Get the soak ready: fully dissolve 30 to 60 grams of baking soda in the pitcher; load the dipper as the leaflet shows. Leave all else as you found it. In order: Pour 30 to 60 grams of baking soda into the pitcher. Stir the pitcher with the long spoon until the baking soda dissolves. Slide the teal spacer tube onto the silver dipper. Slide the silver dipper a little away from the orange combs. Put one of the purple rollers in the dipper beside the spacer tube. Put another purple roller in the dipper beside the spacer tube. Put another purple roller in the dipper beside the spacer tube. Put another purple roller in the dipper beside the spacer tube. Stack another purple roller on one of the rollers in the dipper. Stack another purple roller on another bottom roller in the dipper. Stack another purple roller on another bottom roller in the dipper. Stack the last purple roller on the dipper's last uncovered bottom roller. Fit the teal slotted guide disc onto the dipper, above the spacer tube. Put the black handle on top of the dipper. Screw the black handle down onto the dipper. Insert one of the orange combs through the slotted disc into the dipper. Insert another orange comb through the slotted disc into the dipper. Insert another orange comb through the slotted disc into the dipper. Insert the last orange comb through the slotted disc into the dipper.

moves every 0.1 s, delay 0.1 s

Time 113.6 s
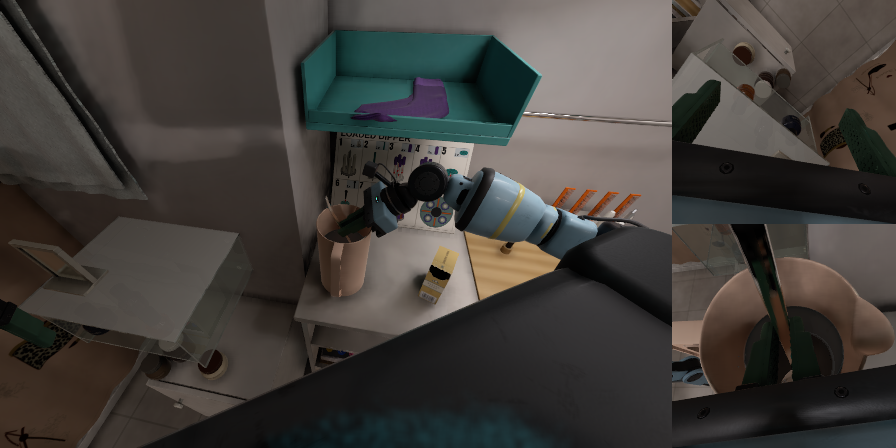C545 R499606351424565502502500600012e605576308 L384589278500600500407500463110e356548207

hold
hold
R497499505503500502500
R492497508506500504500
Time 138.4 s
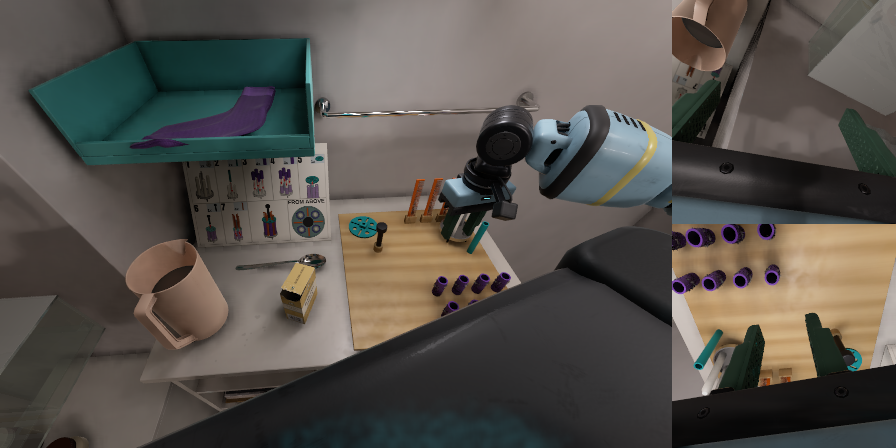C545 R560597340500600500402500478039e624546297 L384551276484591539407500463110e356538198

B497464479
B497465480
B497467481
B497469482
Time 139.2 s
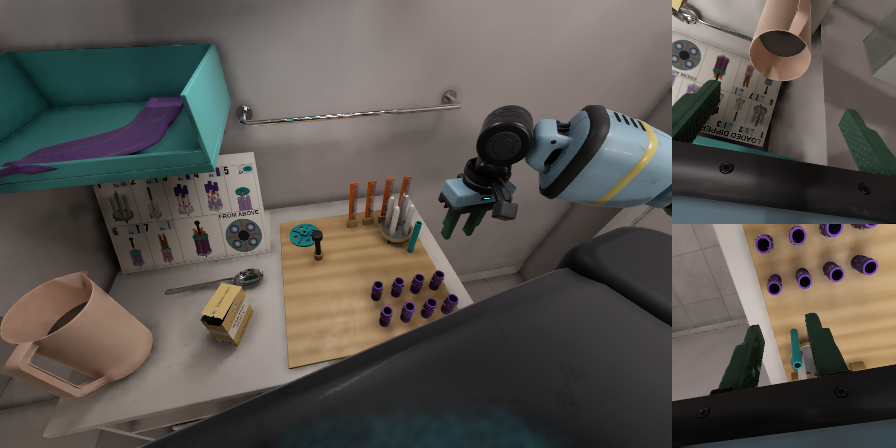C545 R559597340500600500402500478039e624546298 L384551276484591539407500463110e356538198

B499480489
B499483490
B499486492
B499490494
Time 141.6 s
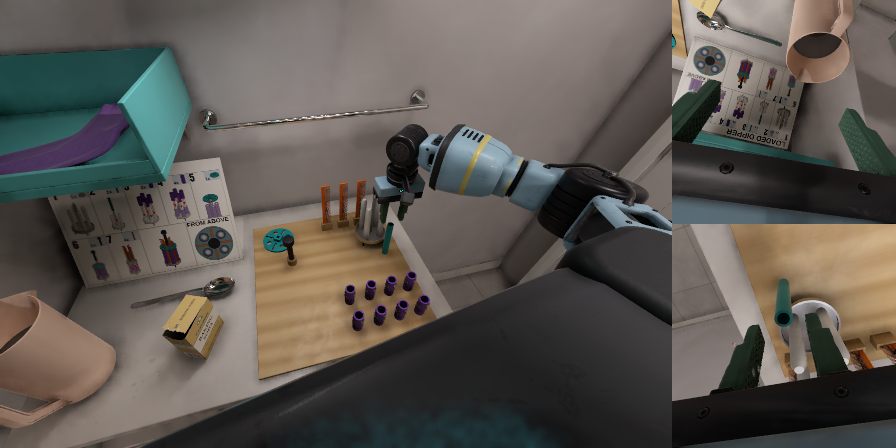C545 R534620374500600500403500478039e592561322 L384551277484591540407500463110e356538198

hold
R500507499500499499500
R500513498
R500516498
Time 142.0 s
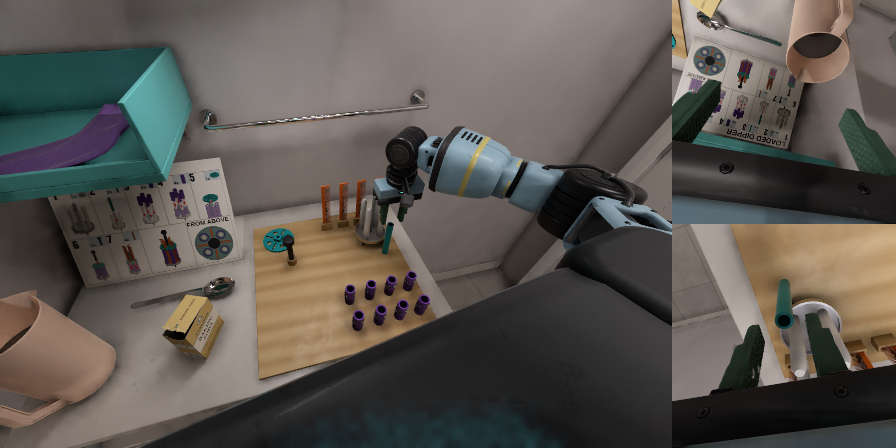C545 R534623373501600500403501477039e591562322 L384551277485591539407500463110e356538198

R500514499
R500511499
R500507500
R500504500
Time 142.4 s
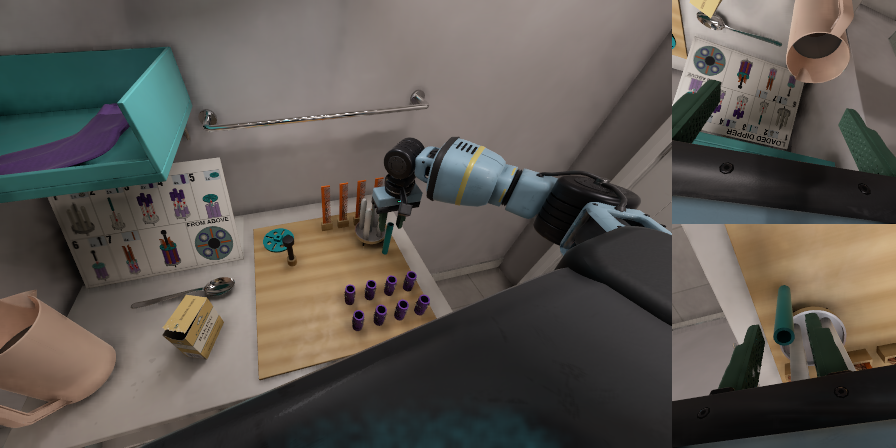C545 R534627373500600500403501477039e591564322 L384551277484591539407500463110e356538198

hold
hold
R500499500499500500475
hold
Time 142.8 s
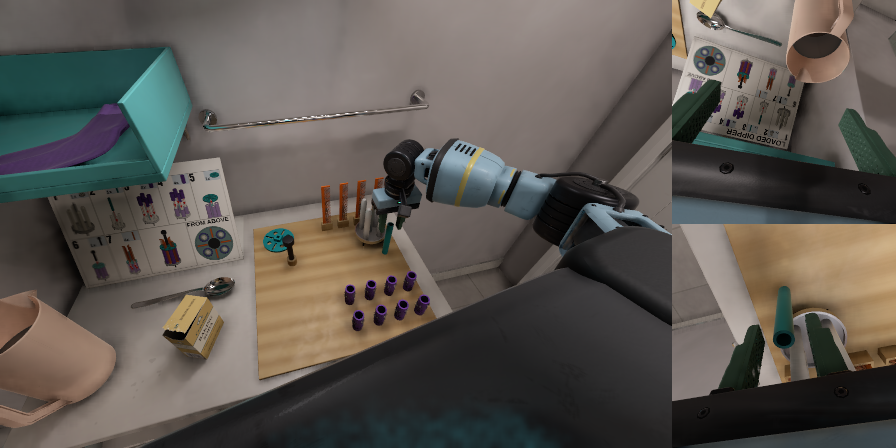C545 R534628373501600500403501477039e591564322 L384551277484591540407500463110e356538198

hold
hold
R500497500
R500478500
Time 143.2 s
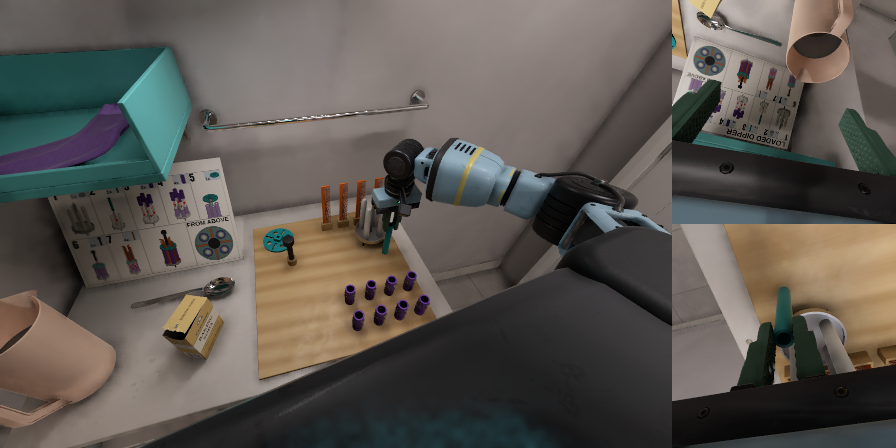C545 R534628373501600499403500477017e591564322 L384551277484591539407500463110e356538198

R500457500500500500496
R498448502
R497449503500500500500e498478506
R494450507
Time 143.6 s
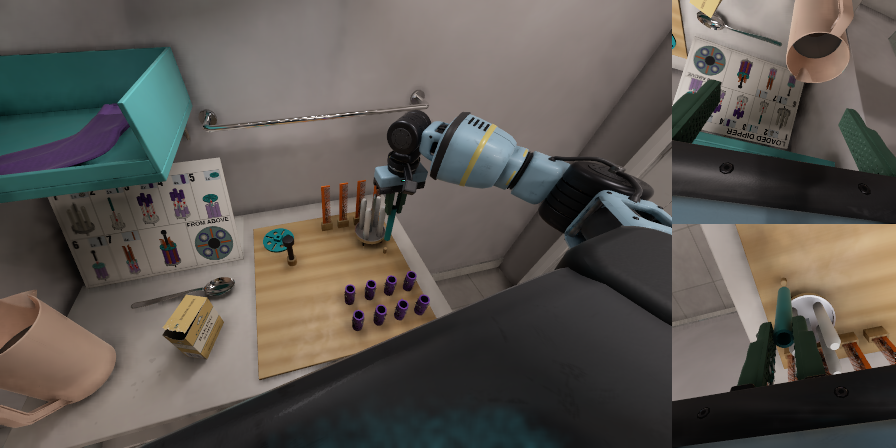C545 R533610374500600500403500477017e592559323 L384551277484591540407500463110e356538198

R493451511
R489454516
R487458520
R485468522
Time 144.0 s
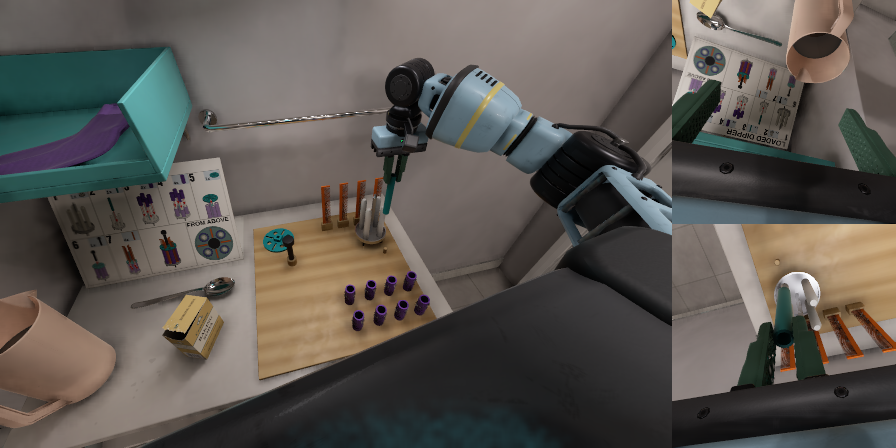C545 R529586381500600500403500477017e583548328 L384551277484591539407500463110e356538198

R485479523
R488491519
R492498512
R497501506
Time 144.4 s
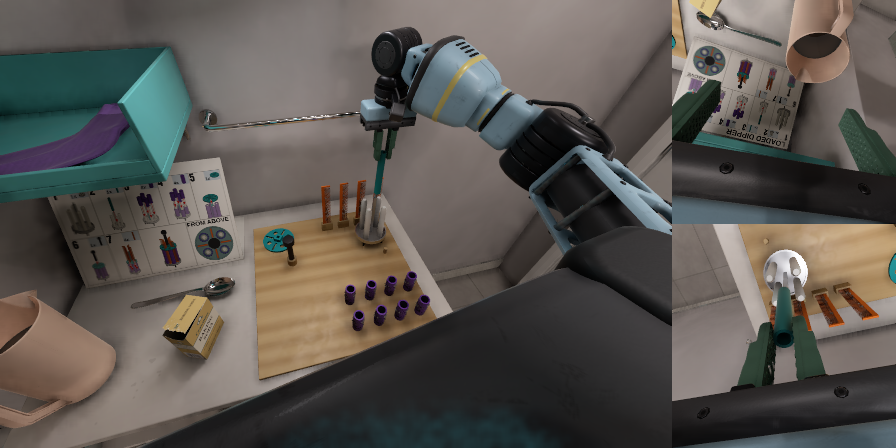C545 R524581388501600499403500477017e572544331 L384551277484591539407500463110e356538198

hold
hold
hold
R500502500
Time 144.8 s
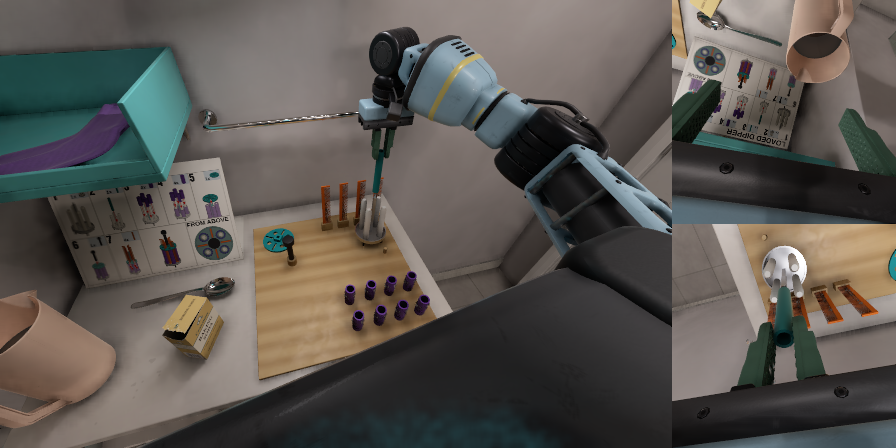C545 R524581389501600500403500477017e571543331 L384551277484591540407500463110e356538198

R500504500
R500505501
R501505501500501500500
R501505500
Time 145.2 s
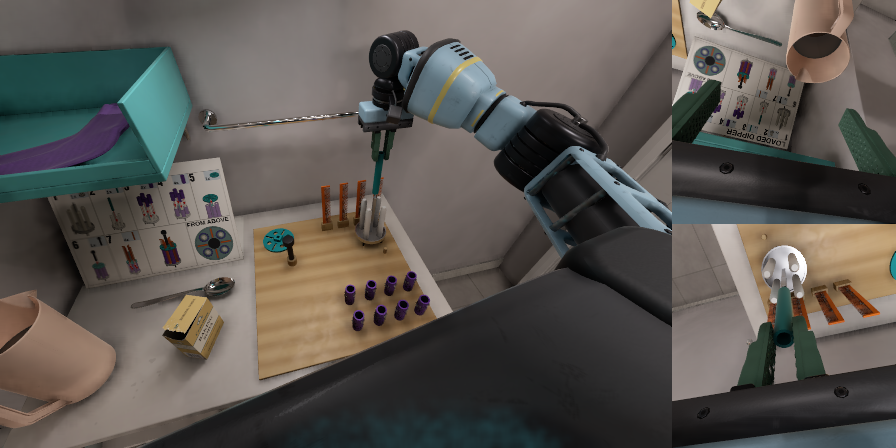C545 R524583389500600500403500477017e571544331 L384551277484591539407500463110e356538198

R500505500
R500505500
R500505500
R500505500
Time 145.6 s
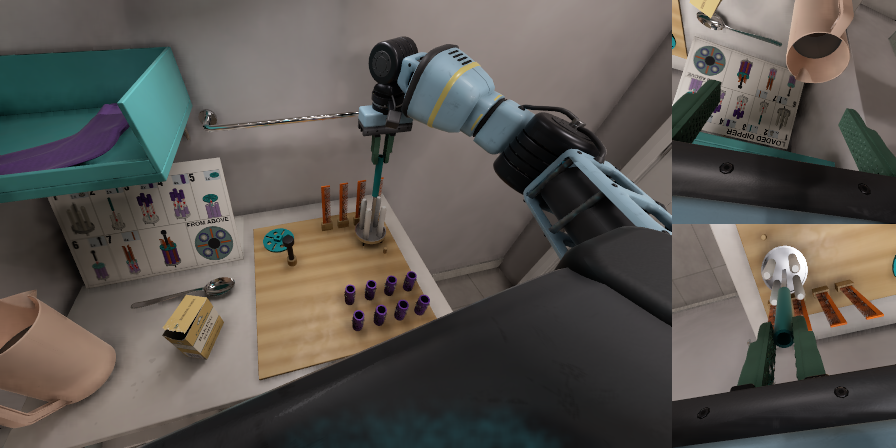C545 R524585389501600500403501477017e572546331 L384551276485591539407500463110e356538198

R500505500
R500505500
R500505500
R500504500
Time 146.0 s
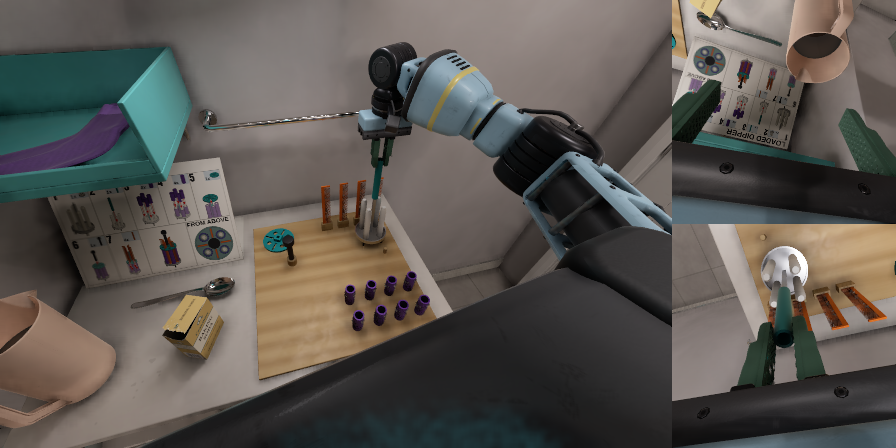C545 R524587389500600500403500477017e572546331 L384551277484591539407500463110e356538198

R500503500
R500502500
hold
hold
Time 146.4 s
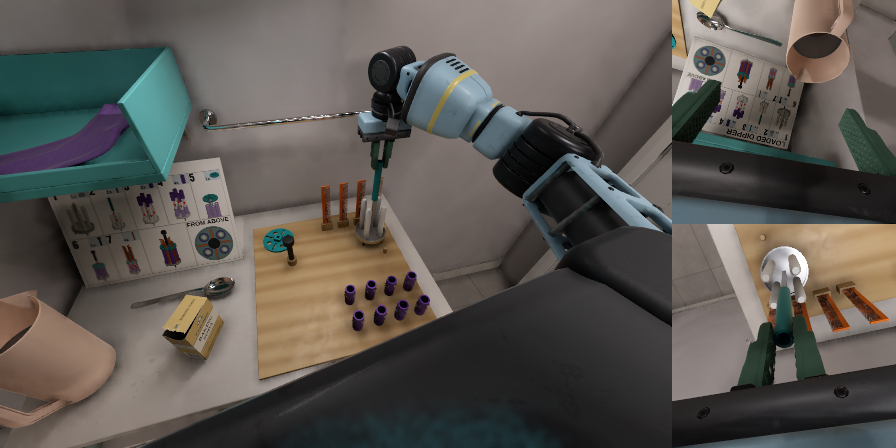C545 R524588389500600500403500477017e572547331 L384551277484591539407500463110e356538198

hold
R500517500e503504499
R500534500
R500541500
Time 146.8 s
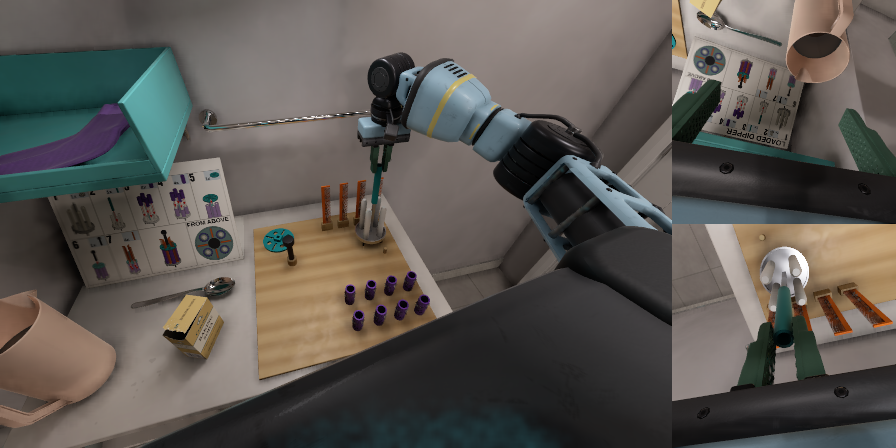C545 R524596389501600500403501478017e573550331 L384551277485591539407500463110e356538198

R500539500
R499539500
R499537500
R500532500
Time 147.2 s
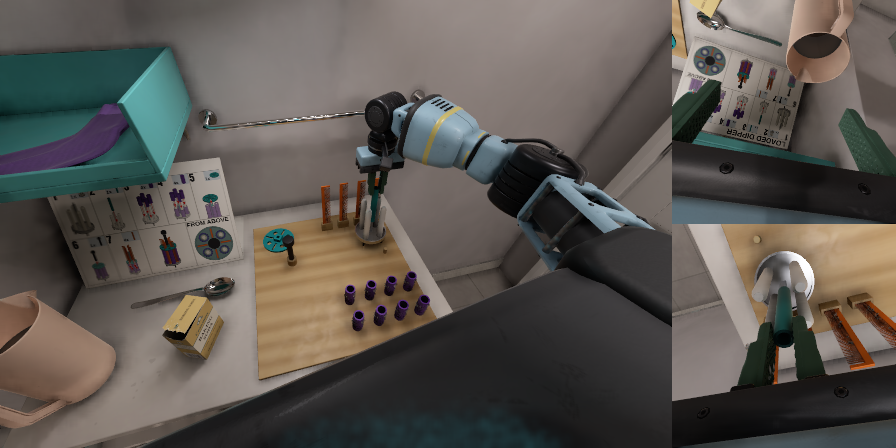C545 R524611389501600500403500477017e573556330 L384551276484591540407500463110e356538198

R500525500
R500515500
R500508500500500500510
hold
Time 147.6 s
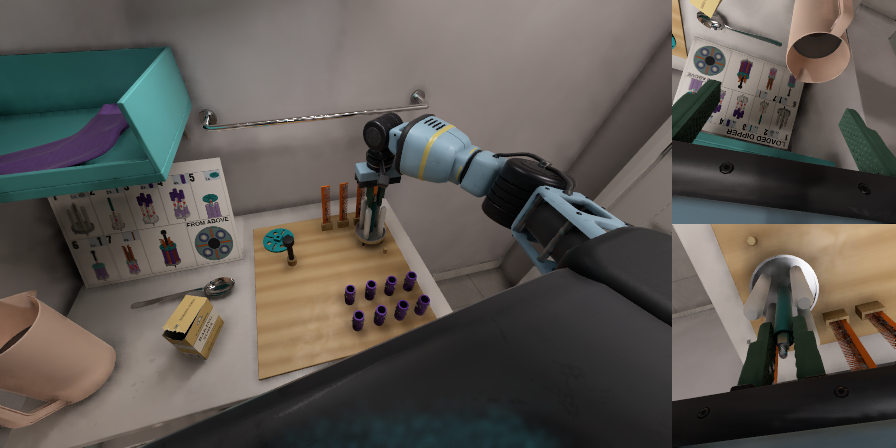C545 R524620389500600500403500478024e571561329 L384551276484591540407500463110e356538198

hold
hold
hold
hold
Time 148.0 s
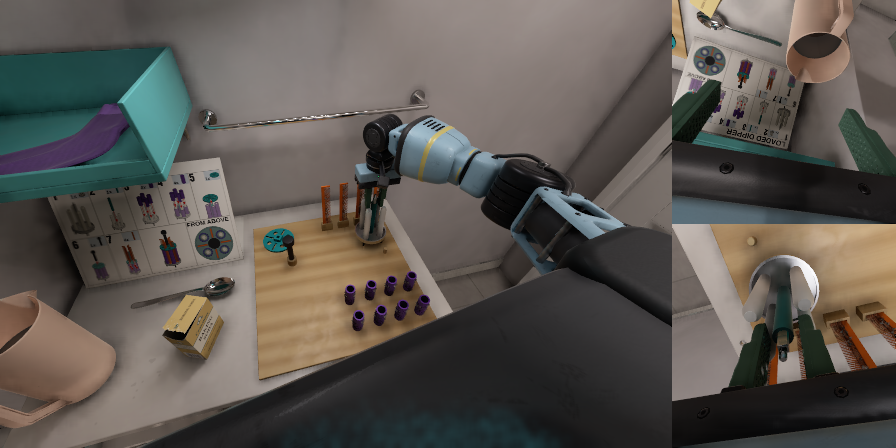C545 R524621389500600500403500477027e571561329 L384551276484591539407500463110e356538198

hold
hold
hold
hold
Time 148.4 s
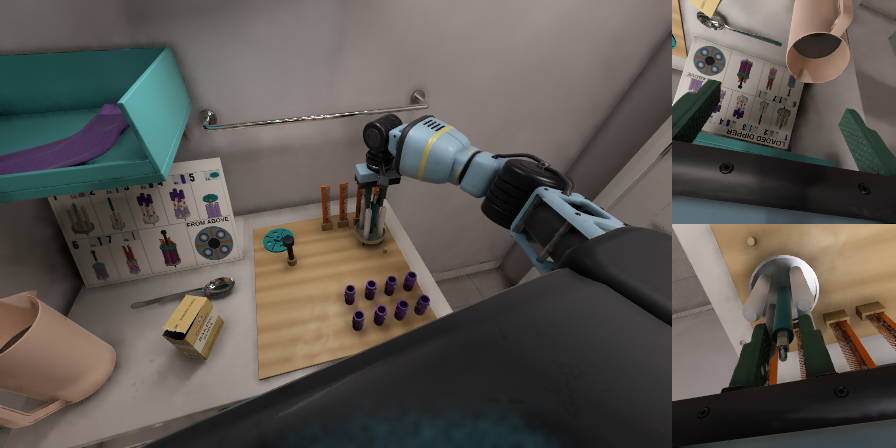C545 R524621389500600500403500477027e571561329 L384551276485591539407500463110e356538198

hold
hold
R500494500
R501489500500500501500
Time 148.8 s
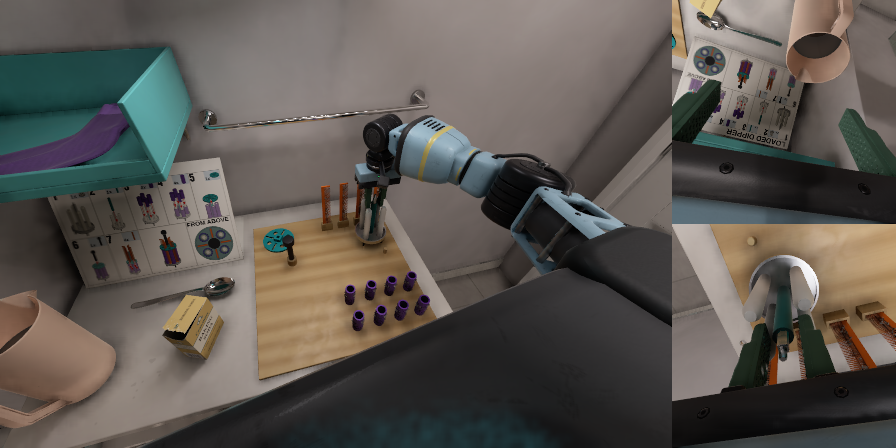C545 R524620389500600500403500477027e572561329 L384551276485591539407500463110e356538198

R501489500
R501493500
hold
hold
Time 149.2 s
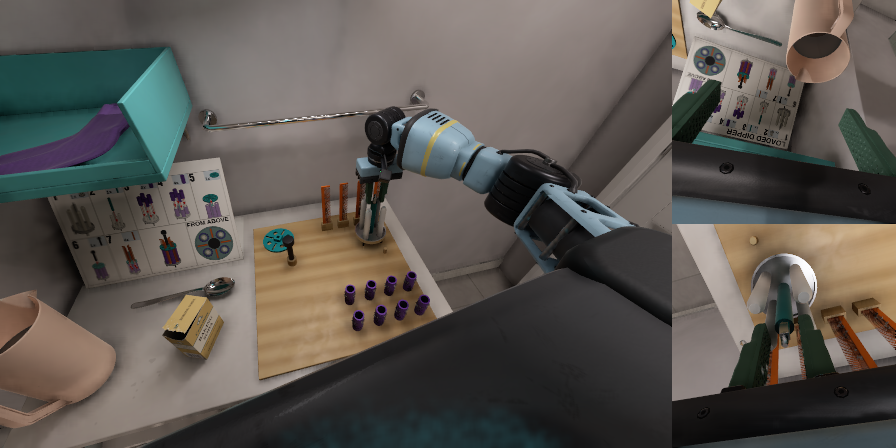C545 R524616389499600500403499477027e572560329 L384551276484591540407500463110e356538198

R500500500500500500473
hold
hold
hold
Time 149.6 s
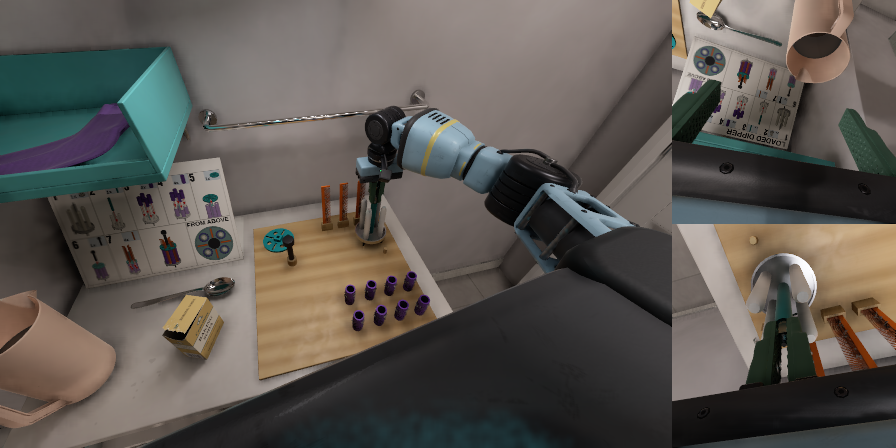C545 R524616389499600500403499477008e573559329 L384551276485591539407500463110e356538198

R500500499
R498497497
R497495494
R494494489e506496500
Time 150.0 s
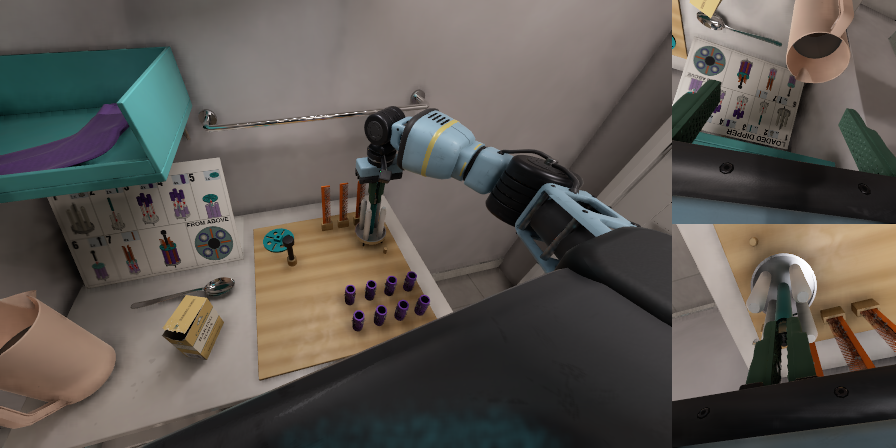C545 R523616388500600500403500477008e573560329 L384551276485591539407500463110e356538197

R492495485
R492496485
R494498487
R496501491
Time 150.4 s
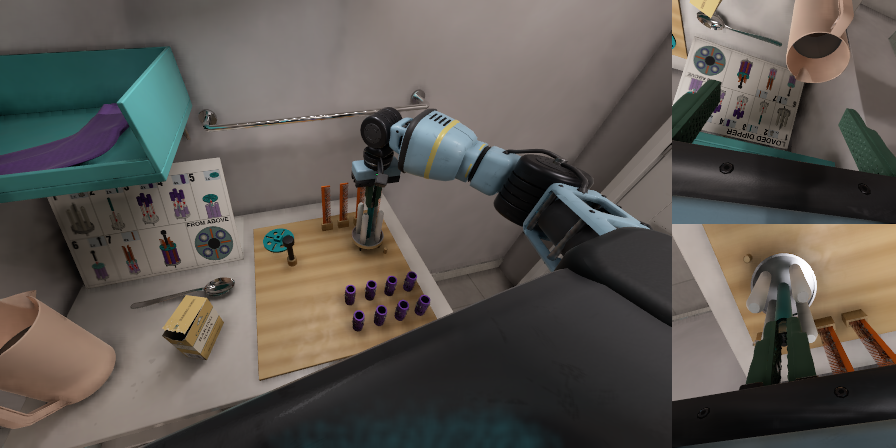C545 R520614381499600500403499478008e576559328 L384551276484591540407500463110e356538197

R497503495
hold
R499502499500499500522
R500501500
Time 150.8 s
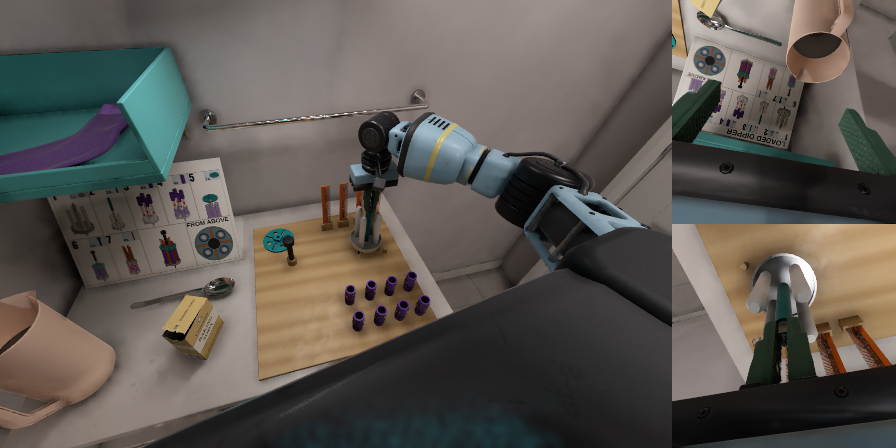C545 R519616380499600500403499477012e577560328 L384551276484591540407500463110e356538197

hold
hold
hold
hold
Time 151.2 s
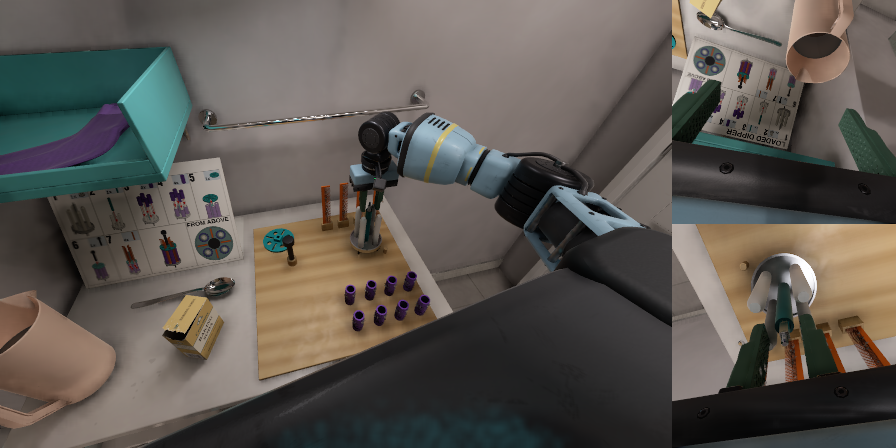C545 R519616380499600500403499477030e576560328 L384551276485591539407500463110e356538198

hold
R499487494500498500500
R496477488500495500516
R493486478500490500500
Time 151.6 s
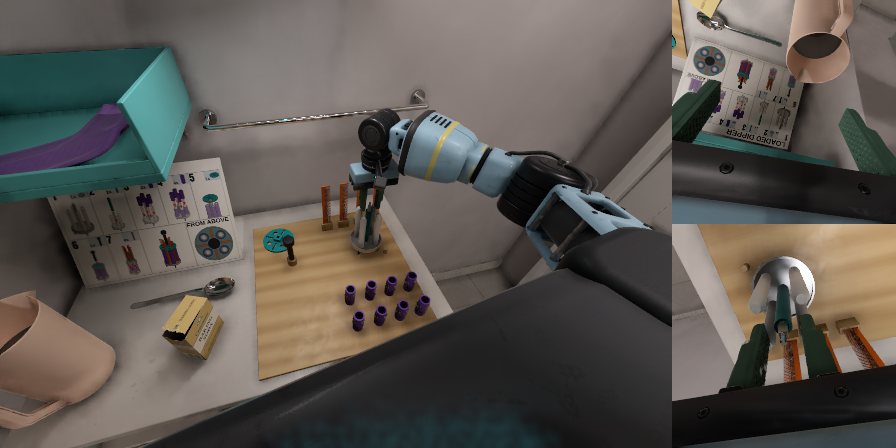C545 R519612378499600500403499475030e577559328 L384551276485591539407500463110e356538197

R491504467500485499500
R489515460500481499500
R488520458500480500500
R487522457500480500500e507509495
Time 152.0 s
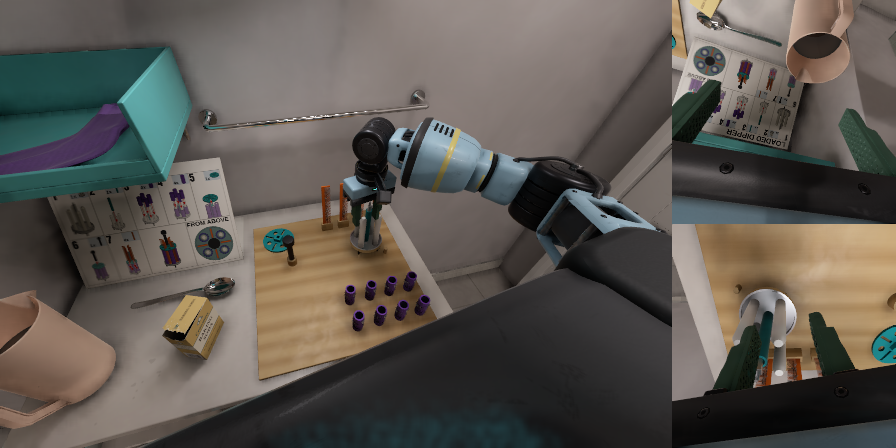C545 R514615361500600500414500449046e583562326 L384551276485591539407500463110e356538198

R487522456499480500500e504508496
R487522456499479500500
R487523457500479500500
R488523462500482500500
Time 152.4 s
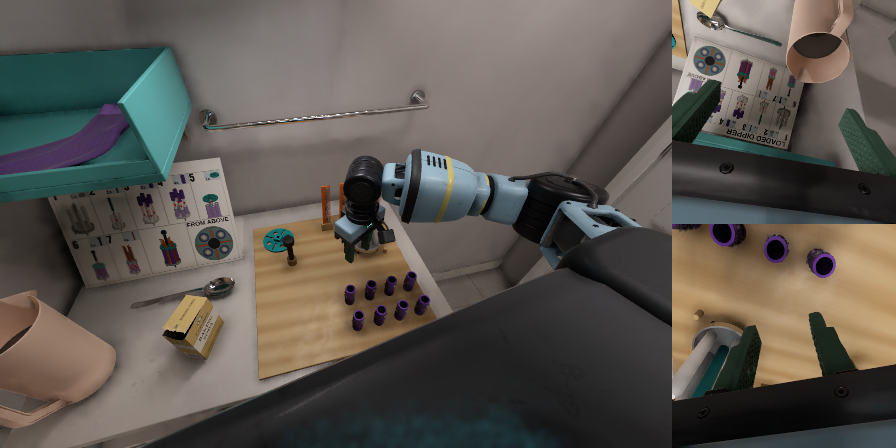C545 R508625342500600500434500425046e584566324 L384551276485591539407500463110e356538198

R491522469500486500500
R494519480500491500500
R497514490499495500500
R499507496
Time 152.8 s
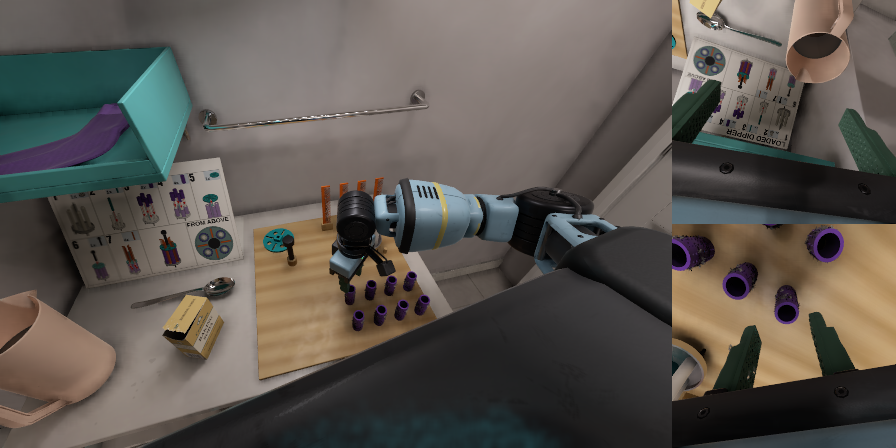C545 R506633332500600500447500415046e582571323 L384551276485591539407500463110e356538198

hold
hold
R500507500501500500500
R501515501
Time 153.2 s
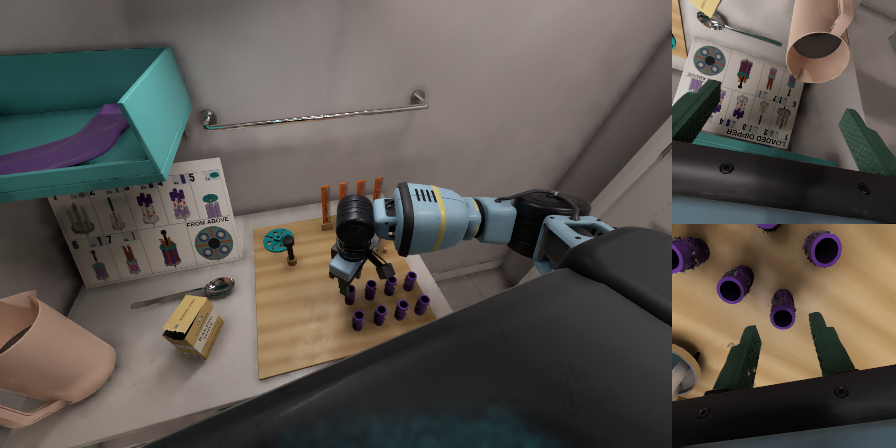C545 R505635332500600500447500415046e582572323 L384551276484591540407500463110e356538198

R501518500
R501515501
R500511500
R500507500
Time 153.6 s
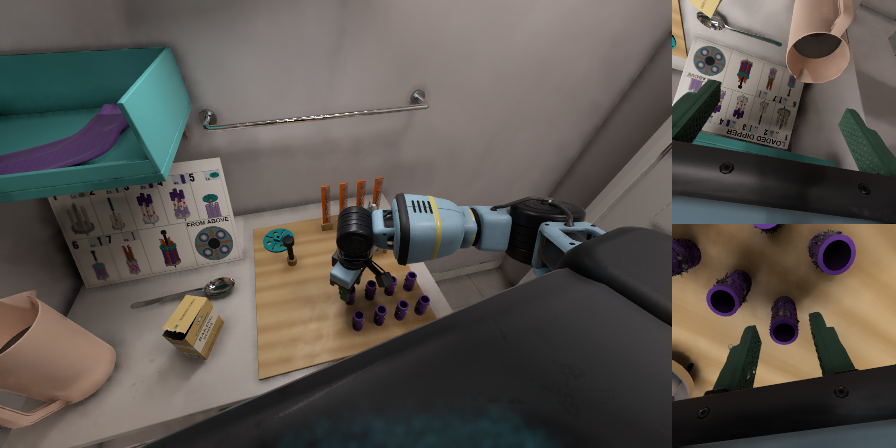C545 R506642332500600500447500415046e581575322 L384551276485591539407500463110e356538198

R500504500
hold
hold
R500500500500499500476
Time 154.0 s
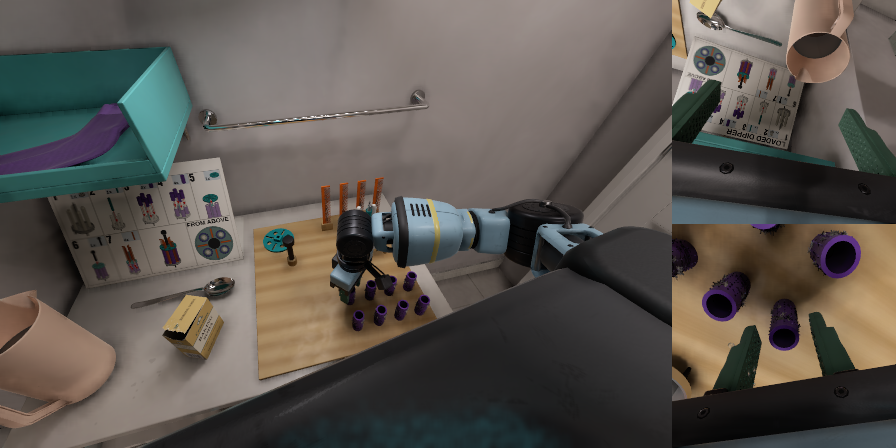C545 R506643332500600501447500415046e581575321 L384551276484591540407500463110e356538198

hold
hold
hold
R500496501
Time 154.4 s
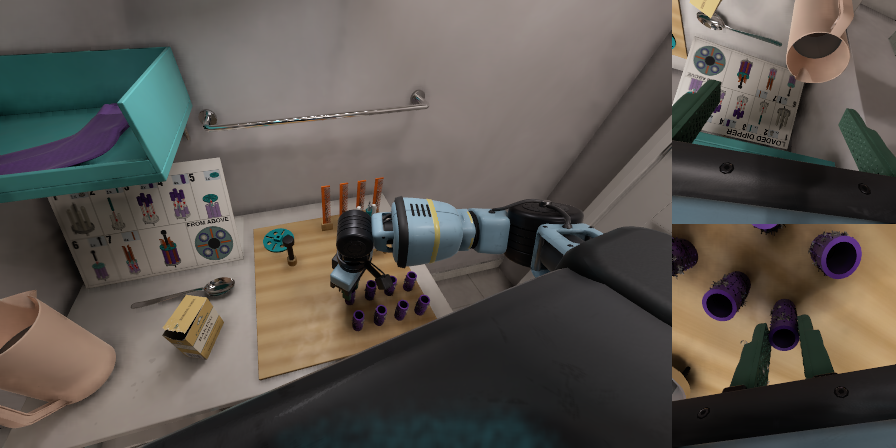C545 R506643332500600500448500415026e581575321 L384551276484591539407500463110e356538198

R500479504500500500495
R500462508e502481507
R501460519e500478509
R501466529e497481508
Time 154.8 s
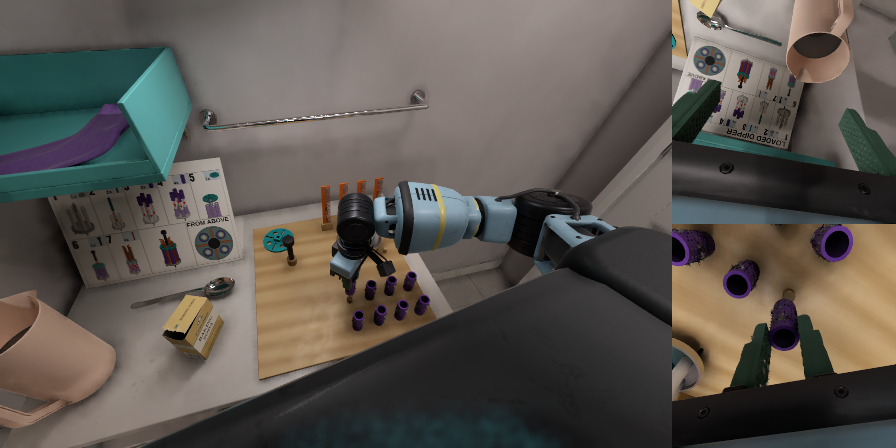C545 R506630337500600501448501415025e582568324 L384551276484591540407500463110e356538198

R501472538
R501473544
R502476546
R502475546
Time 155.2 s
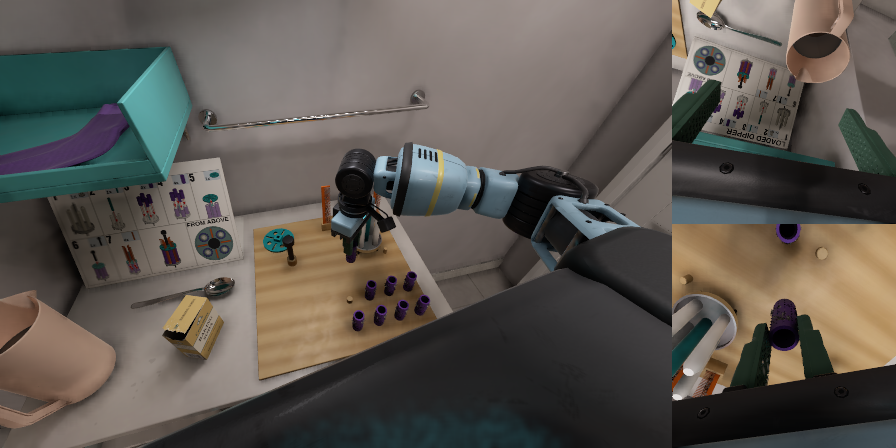C545 R506619352500600500448500415025e580564326 L384551276484591539407500463110e356538198

R502475546
R502475546
R502476545
R503478542
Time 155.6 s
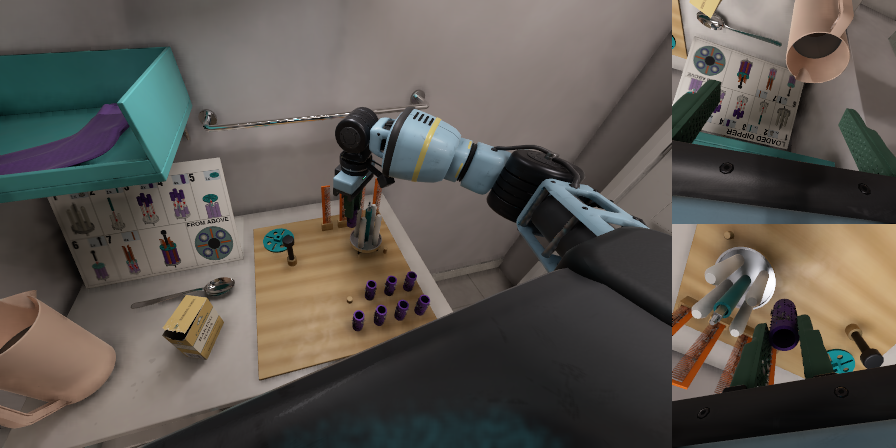C545 R507607375500600500448500415025e570556330 L384551276484591539407500463110e356538198

R507484532
R511492520
R512499508
R510502500e509498499
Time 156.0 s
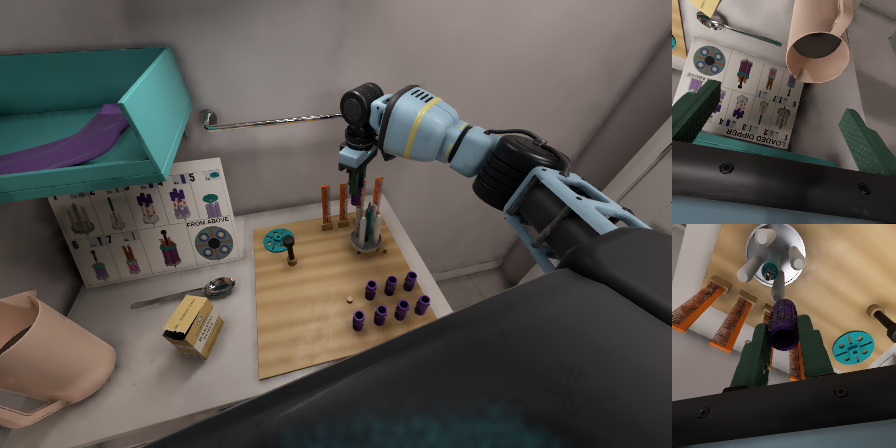C545 R511603385500600500448500415025e566553331 L384551276485591539407500463110e356538198

R506503498500501500500
R501501499
hold
hold
